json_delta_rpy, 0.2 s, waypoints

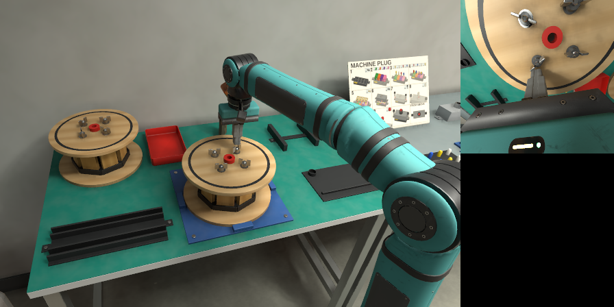R 654 -64 171, 0 0 -100, 37 93 0, 0. Camera 38 474 728, 61 -51 -60, -61 -79 5

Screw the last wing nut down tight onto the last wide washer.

{"arm": {"position": {"x": -23.7, "y": -8.6, "z": 0.9}, "rotation": {"roll": -0.3, "pitch": -0.3, "yaw": 3.5}}}
